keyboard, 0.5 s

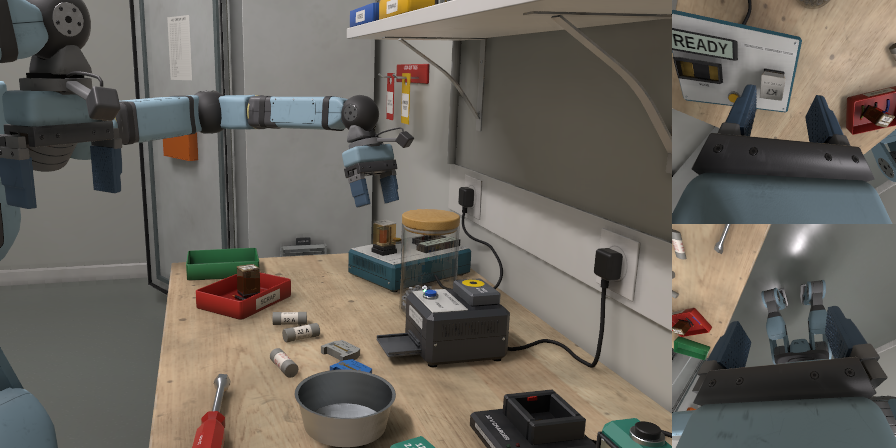R -292 126 689, 0 100 0, -55 0 -84, 94. L 83 250 1270, 20 94 -28, -82 0 -57, 62. Camera 425, 0 23 97, 100 0 0

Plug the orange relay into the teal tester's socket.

L> a54 r16 s12
